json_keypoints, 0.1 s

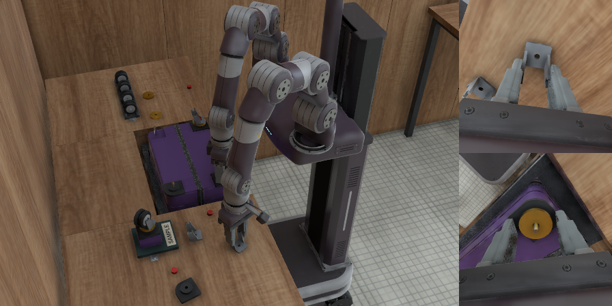R 311 94 52, 1 0 -100, 49 87 0, 56. L 342 347 39, 0 0 -100, 89 46 0, 37. Base. Camera 643 1355 1273, -20 -72 -66, -96 28 -1
{"right": {"points": [310.4, 94.1, 171.9, 292.4, 61.0, 51.8, 329.7, 127.4, 52.0]}, "left": {"points": [341.3, 347.0, 158.8, 367.1, 359.9, 38.9, 316.3, 333.6, 38.8]}, "base": [0.0, 0.0, 0.000]}

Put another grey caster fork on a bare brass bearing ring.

{"right": {"points": [310.5, 93.8, 172.1, 292.2, 60.7, 51.9, 329.6, 127.4, 52.2]}, "left": {"points": [341.0, 346.8, 156.9, 350.3, 350.9, 36.9, 332.4, 341.7, 36.9]}}
